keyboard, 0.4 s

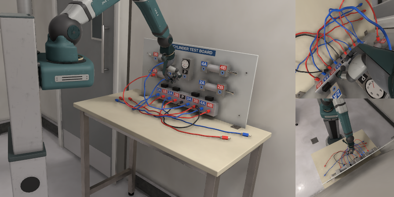R 179 357 1424, 71 69 -13, -46 60 66, 9, tips 18 30 106, 18 64 108, 6 43 73. Base. Camera 1396, 2 31 95, 100 -5 0

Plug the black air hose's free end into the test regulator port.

> d7 f5 s16 i6 e14 j3 z2
